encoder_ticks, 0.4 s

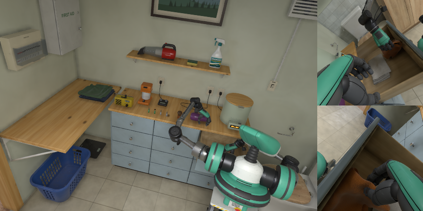R joints 92 20 -83 96 94 -66 -28, 432 96 794, -3 -10 -99, -20 98 -10, 3, tips 17 41 123, 21 59 126, 3 58 126, -13 52 121, -28 54 109. L joints 99 78 -56 91 122 -97 -53, 472 361 1009, 1 0 -100, -24 97 0, 43, tips 15 -18 124, 21 -76 125, 4 -76 125, -12 -77 122, -28 -79 109. Torso joints 142. Base. Camera -1009 222 2011, 80 30 -52, 40 -91 10
3094,2273,1101,3145,3122,1292,1730,3,17,41,123,21,59,126,3,58,126,-13,52,121,-28,54,109,3169,2936,1412,3089,3436,940,1439,43,15,-18,124,21,-76,125,4,-76,125,-12,-77,122,-28,-79,109,142,0,0,2048

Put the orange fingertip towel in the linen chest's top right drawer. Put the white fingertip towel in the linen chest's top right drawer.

3075,2192,1077,3067,3105,1293,1737,0,18,68,110,20,41,118,4,48,121,-13,52,121,-28,54,109,3169,2936,1412,3089,3436,940,1439,44,15,-18,124,21,-76,125,4,-76,125,-12,-77,122,-28,-78,109,141,0,0,2048
